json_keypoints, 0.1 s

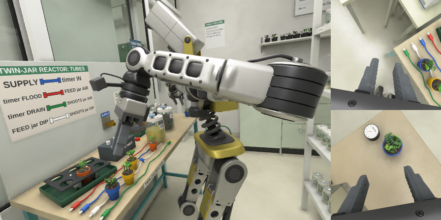R -12 -695 133, -35 -27 -90, -62 78 0, 59. L 348 371 245, 40 11 -91, 27 -96 0, 25. Base. Camera 268 776 408, -10 -97 -21, -99 13 -10
{"right": {"points": [29.1, -662.5, 241.1, 12.3, -726.5, 133.4, -37.0, -664.4, 133.3]}, "left": {"points": [299.2, 357.6, 354.1, 353.8, 349.3, 245.2, 341.6, 393.2, 245.2]}, "base": [0.0, 0.0, 0.000]}

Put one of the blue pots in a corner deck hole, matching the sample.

{"right": {"points": [-9.1, -682.6, 226.8, -32.0, -744.7, 119.1, -74.9, -678.0, 119.0]}, "left": {"points": [299.4, 357.4, 354.7, 354.1, 349.2, 245.8, 341.9, 393.0, 245.9]}, "base": [-0.2, 0.1, 0.000]}
